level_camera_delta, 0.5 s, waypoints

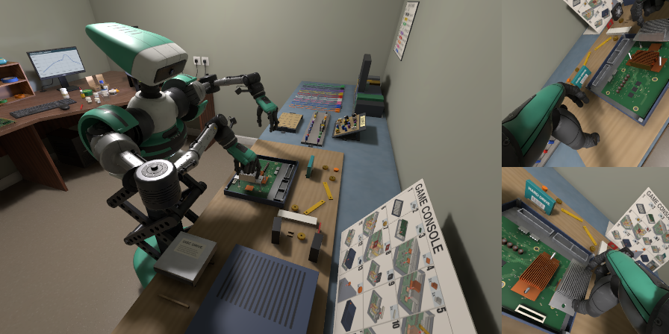R -18 539 762, 1 100 1, 94 0 -34, 39, tips 14 11 124, 15 83 125, 6 45 63, -10 43 55, -22 42 51. L 66 482 1062, 1 100 0, -71 1 71, 60, tips 15 -9 124, 24 -83 125, 6 -84 125, -10 -40 66, -21 -39 59. Base. Camera 644, -1 55 83, 100 1 0

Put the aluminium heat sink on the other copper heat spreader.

R501508501500500500485t502530494i503470494m500499500r500500500l501500500 L500500500500500499501t500500500i500499500m500500500r500500500l500499500 B500500500
